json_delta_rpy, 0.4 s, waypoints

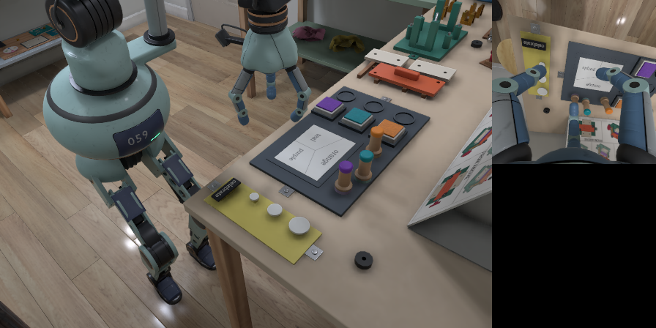R 433 86 146, 0 0 -100, 30 95 0, 82, tips 0 -55 147, 40 23 147, -40 23 147. Base. Camera 822 -320 541, -55 47 -69, 70 70 -9

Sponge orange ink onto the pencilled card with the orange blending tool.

{"arm": {"position": {"x": 45.1, "y": 75.7, "z": -11.1}, "rotation": {"roll": 0.5, "pitch": 0.0, "yaw": -7.6}, "grip": 0.35, "thumb": {"thumb_x": 0.0, "thumb_y": 17.5, "thumb_z": 0.0}, "index": {"index_x": -16.6, "index_y": -9.3, "index_z": 0.1}, "middle": {"middle_x": 16.6, "middle_y": -9.3, "middle_z": 0.1}}}
